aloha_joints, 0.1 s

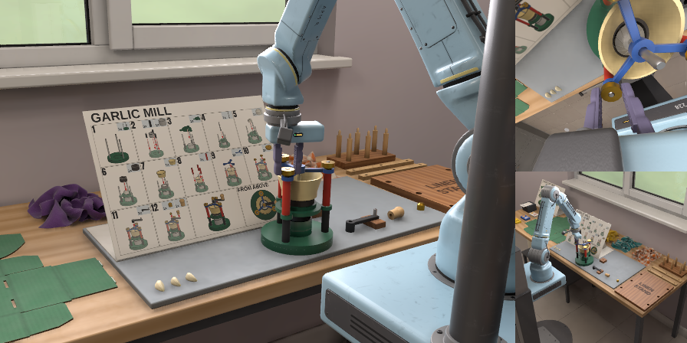R joints -25 26 -12 124 1 35 14, 455 104 945, 1 0 -100, -31 -95 0, 27. Torso joints 533. Base. Camera -412 693 1252, 81 -50 -29, -52 -85 1
[-0.432, 0.446, -0.215, 2.166, 0.019, 0.617, 0.246, 0.37, 0.533, 0.000, 0.000, 0.000]

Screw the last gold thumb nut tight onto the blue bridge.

[-0.501, 0.465, -0.313, 2.151, 0.092, 0.650, 0.496, 0.26, 0.533, 0.000, 0.000, 0.000]
